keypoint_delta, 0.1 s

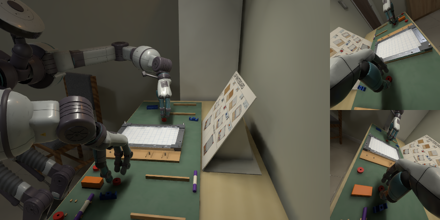R -170 403 572, 0 100 1, 49 0 87, 27, tips 22 34 153, 34 82 155, 9 82 155. L -22 402 1062, 0 100 0, -19 0 98, 27, tips 22 -34 153, 33 -82 155, 9 -82 155. Base. Camera 1242, -1 34 94, 100 4 0

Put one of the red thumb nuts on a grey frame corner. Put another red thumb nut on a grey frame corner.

R500504500502500504498500496t500499500i500500500m500500500 L500504500499501504501501496t500500500i500500500m500501500
